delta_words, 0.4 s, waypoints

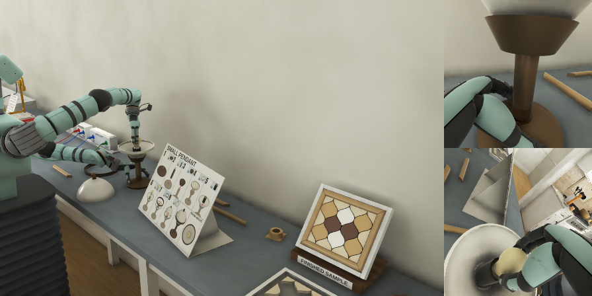R -389 623 1786, 0 100 0, 12 0 -99, 38, tips 13 14 105, 18 65 106, 3 64 106. L -391 817 1784, 59 64 -50, -70 9 -71, 81, tips 14 10 103, 18 -89 104, 3 -89 105. Base. Camera 845, 0 35 94, 100 0 0

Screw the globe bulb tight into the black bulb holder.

R right 1 away 2 ccw 28 open 9t500495500i500505500m500506500 L down 6 away 1 tipleft 1 close 9t492495500i500500500m497513502 B500500500
